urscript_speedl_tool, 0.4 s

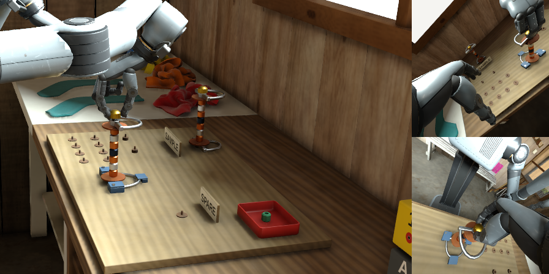R -171 436 1456, 0 100 0, -100 0 -3, 20, tips 16 29 124, 25 65 125, 6 66 125, -13 40 66. L -341 390 1657, -1 100 0, -97 -1 -23, 96, tips 17 13 122, 29 -106 123, 6 -107 125, -18 -107 121. Base. Camera 630, 2 32 95, 100 -7 0

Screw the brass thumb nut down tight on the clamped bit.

speedl(in_tool([0.004, 0.006, 0.002, 0.02, 0.00, 1.85]), a=5) # right
rq_move(247) # right
set_thumb([0.001, 0.014, -0.005]) # right
set_index([-0.001, -0.007, -0.002]) # right
set_middle([0.000, -0.008, -0.002]) # right
set_ring([0.000, 0.000, -0.009]) # right
speedl(in_tool([0.000, 0.000, 0.000, 0.00, 0.00, 0.00]), a=5) # left
rq_move(0) # left
set_thumb([0.000, 0.000, 0.000]) # left
set_index([0.000, 0.000, 0.000]) # left
set_middle([0.000, 0.000, 0.000]) # left
set_ring([0.000, 0.000, 0.000]) # left
set_base([0.000, 0.000, 0.000])
